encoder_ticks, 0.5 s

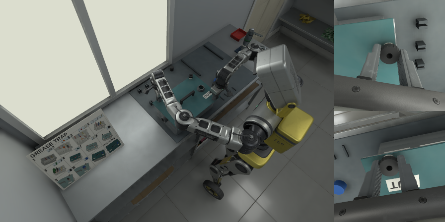R joints 87 22 -85 114 89 -94 -83, 344 -26 184, 0 0 -100, 9 100 0, 26. L joints 90 25 -86 50 87 -93 88, 598 226 185, 0 0 -100, 89 -45 0, 28. Torso joints 468. Base. Camera 90 721 1219, 34 -38 -86, -73 -68 1
3043,2295,1075,3341,3065,977,1103,26,3067,2331,1069,2616,3040,995,3055,28,468,0,0,2048

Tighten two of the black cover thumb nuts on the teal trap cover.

3029,2297,1086,3342,3054,968,1805,17,3064,2328,1072,2608,3039,997,2331,18,470,0,0,2048
